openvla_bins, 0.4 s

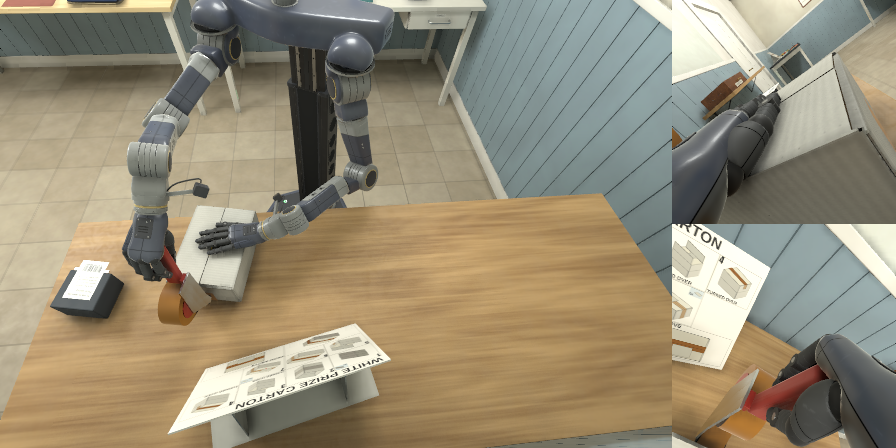R -369 98 711, -6 65 76, -9 75 -65, 16, tips 15 28 124, 20 58 126, 4 60 126, -13 53 122, -27 55 110. L -321 66 1012, -50 52 69, 85 15 50, 29, tips 50 -105 74, 27 -146 94, 5 -153 102, -18 -145 97, -40 -124 84. Base. Camera 1745, 3 -54 -84

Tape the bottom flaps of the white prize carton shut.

128 127 131 152 130 127 4 128 128 128 128 128 128 128 128 128 128 128 128 128 128 128 128 128 128 128 128 128 78 129 128 129 128 128 128 128 128 128 128 127 127 128 128 128 128 128 128
